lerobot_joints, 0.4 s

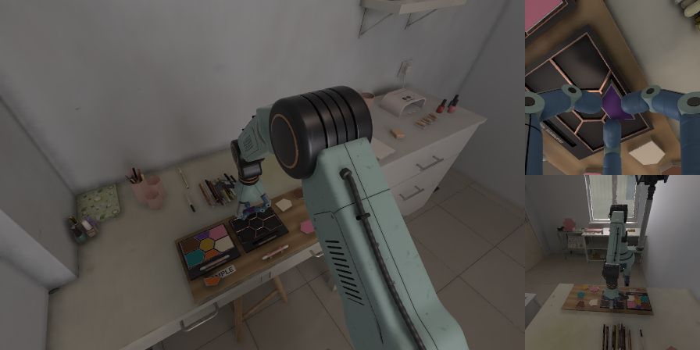R joints 3 36 89 1 44 56, 530 -31 796, 1 0 -100, 50 -86 0, 22, tips 0 -20 132, 16 9 133, -17 9 132. Torso joints 193. Base. Camera 51 172 1447, 65 -33 -68, -46 -89 0
{"j1.pos": 3.2, "j2.pos": 35.9, "j3.pos": 89.1, "j4.pos": 1.2, "j5.pos": 44.0, "j6.pos": 55.8, "grip.pos": 16, "thumb_x.pos": 0.0, "thumb_y.pos": -19.8, "thumb_z.pos": 132.2, "index_x.pos": 15.6, "index_y.pos": 8.9, "index_z.pos": 132.9, "middle_x.pos": -16.8, "middle_y.pos": 9.5, "middle_z.pos": 132.4, "t1.pos": 192.7, "forward.pos": 0.0, "left.pos": 0.0, "turn_left.pos": 0.0}

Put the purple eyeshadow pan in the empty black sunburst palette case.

{"j1.pos": 3.5, "j2.pos": 36.8, "j3.pos": 89.1, "j4.pos": 1.0, "j5.pos": 43.2, "j6.pos": 55.3, "grip.pos": 5, "thumb_x.pos": 0.0, "thumb_y.pos": -17.6, "thumb_z.pos": 131.0, "index_x.pos": 11.0, "index_y.pos": 6.5, "index_z.pos": 130.3, "middle_x.pos": -12.6, "middle_y.pos": 7.2, "middle_z.pos": 130.2, "t1.pos": 192.7, "forward.pos": 0.1, "left.pos": 0.0, "turn_left.pos": 0.0}
